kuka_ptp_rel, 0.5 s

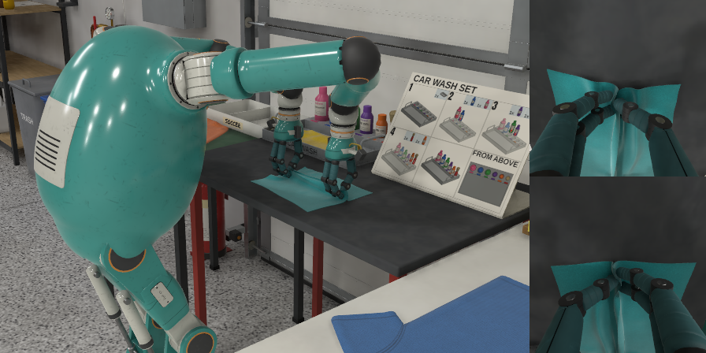R joints 102 85 -104 121 88 -62 -122, 399 -299 821, -2 0 -100, -100 1 2, 0, tips 0 -7 144, 12 6 146, -12 7 145. L joints 100 20 -80 90 -97 82 91, 402 -93 821, -2 -1 -100, 100 0 -2, 0, tips 0 3 144, 12 -14 145, -12 -9 147. Torso joints 438. Base. Camera -768 -1503 1468, 57 74 -34, 79 -61 -1

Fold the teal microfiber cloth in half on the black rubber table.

R: PTP_REL {A1 2.85, A2 2.45, A3 2.22, A4 1.37, A5 3.64, A6 -3.90, A7 -1.43}
L: PTP_REL {A1 2.48, A2 1.31, A3 2.29, A4 1.69, A5 2.66, A6 2.48, A7 0.62}
L: SET_middle({middle_x 0.0, middle_y 1.0, middle_z -0.4})
